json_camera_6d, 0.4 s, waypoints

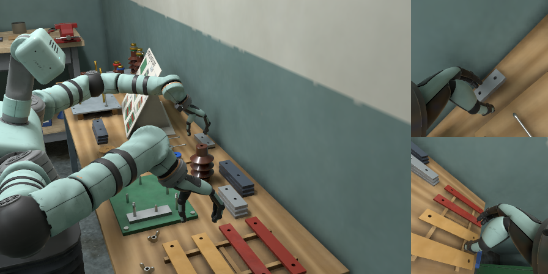R -14 173 957, 1 92 40, 99 -6 10, 53, tips 13 7 105, 18 72 105, 3 72 105. L -30 -18 1640, -3 93 37, -93 11 -36, 51, tips 12 -8 105, 18 -70 105, 3 -72 106. Base. Camera 1493, -2 -92 -40
{"right": {"position": [-0.014, 0.173, 0.957], "rotation": [-0.119, -0.395, 0.911, 0.993, -0.057, 0.105], "gripper": 0.053, "thumb": [0.013, 0.007, 0.105], "index": [0.018, 0.072, 0.105], "middle": [0.003, 0.072, 0.105]}, "left": {"position": [-0.030, -0.018, 1.640], "rotation": [0.376, 0.359, -0.854, -0.926, 0.111, -0.361], "gripper": 0.051, "thumb": [0.012, -0.008, 0.105], "index": [0.018, -0.070, 0.105], "middle": [0.003, -0.072, 0.106]}, "base": [0.000, 0.000, 0.000]}

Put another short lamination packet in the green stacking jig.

{"right": {"position": [-0.014, 0.174, 0.957], "rotation": [-0.119, -0.395, 0.911, 0.993, -0.057, 0.104], "gripper": 0.054, "thumb": [0.013, 0.006, 0.105], "index": [0.018, 0.073, 0.105], "middle": [0.003, 0.072, 0.105]}, "left": {"position": [-0.019, -0.032, 1.641], "rotation": [0.376, 0.361, -0.854, -0.927, 0.162, -0.339], "gripper": 0.053, "thumb": [0.012, -0.006, 0.105], "index": [0.018, -0.072, 0.105], "middle": [0.003, -0.073, 0.106]}, "base": [0.000, 0.000, 0.000]}
